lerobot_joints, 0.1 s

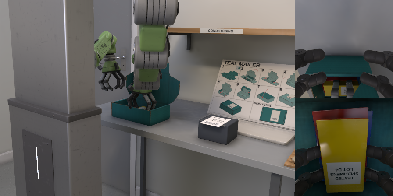R joints -42 35 8 61 132 132 84, 484 162 831, 0 -1 -100, 0 100 -1, 53, tips 19 -35 138, 18 35 136, -18 35 137, -18 -34 136. L joints 25 -6 74 42 127 152 -87, 488 344 907, 0 -19 -98, 100 -3 0, 49, tips 18 33 131, 18 -33 131, -18 -32 131, -18 32 132. Torso joints 694. Base. Camera -608 -703 1211, 78 59 -22, 61 -79 2
{"right_j1.pos": -41.8, "right_j2.pos": 34.7, "right_j3.pos": 8.3, "right_j4.pos": 61.1, "right_j5.pos": 131.6, "right_j6.pos": 131.6, "right_j7.pos": 83.7, "right_grip.pos": 42, "right_thumb_x.pos": 18.7, "right_thumb_y.pos": -34.5, "right_thumb_z.pos": 138.0, "right_index_x.pos": 18.4, "right_index_y.pos": 34.6, "right_index_z.pos": 136.2, "right_middle_x.pos": -18.4, "right_middle_y.pos": 34.8, "right_middle_z.pos": 136.8, "right_ring_x.pos": -18.4, "right_ring_y.pos": -34.3, "right_ring_z.pos": 136.0, "left_j1.pos": 25.2, "left_j2.pos": -6.0, "left_j3.pos": 74.1, "left_j4.pos": 42.1, "left_j5.pos": 126.6, "left_j6.pos": 152.4, "left_j7.pos": -86.6, "left_grip.pos": 39, "left_thumb_x.pos": 18.3, "left_thumb_y.pos": 32.7, "left_thumb_z.pos": 130.9, "left_index_x.pos": 18.4, "left_index_y.pos": -32.6, "left_index_z.pos": 131.4, "left_middle_x.pos": -18.4, "left_middle_y.pos": -32.3, "left_middle_z.pos": 131.0, "left_ring_x.pos": -18.4, "left_ring_y.pos": 31.8, "left_ring_z.pos": 131.6, "t1.pos": 693.6, "forward.pos": 0.0, "left.pos": 0.0, "turn_left.pos": 0.0}

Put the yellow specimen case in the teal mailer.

{"right_j1.pos": -41.5, "right_j2.pos": 34.0, "right_j3.pos": 8.0, "right_j4.pos": 61.8, "right_j5.pos": 132.6, "right_j6.pos": 130.5, "right_j7.pos": 84.1, "right_grip.pos": 41, "right_thumb_x.pos": 18.7, "right_thumb_y.pos": -35.5, "right_thumb_z.pos": 139.0, "right_index_x.pos": 18.4, "right_index_y.pos": 34.6, "right_index_z.pos": 137.2, "right_middle_x.pos": -18.4, "right_middle_y.pos": 34.8, "right_middle_z.pos": 137.8, "right_ring_x.pos": -18.4, "right_ring_y.pos": -34.3, "right_ring_z.pos": 137.0, "left_j1.pos": 25.2, "left_j2.pos": -5.8, "left_j3.pos": 74.1, "left_j4.pos": 41.9, "left_j5.pos": 126.6, "left_j6.pos": 152.5, "left_j7.pos": -86.6, "left_grip.pos": 39, "left_thumb_x.pos": 18.3, "left_thumb_y.pos": 32.7, "left_thumb_z.pos": 130.9, "left_index_x.pos": 18.4, "left_index_y.pos": -32.9, "left_index_z.pos": 131.4, "left_middle_x.pos": -18.4, "left_middle_y.pos": -32.1, "left_middle_z.pos": 130.9, "left_ring_x.pos": -18.4, "left_ring_y.pos": 31.3, "left_ring_z.pos": 131.6, "t1.pos": 693.1, "forward.pos": 0.0, "left.pos": 0.1, "turn_left.pos": 0.0}
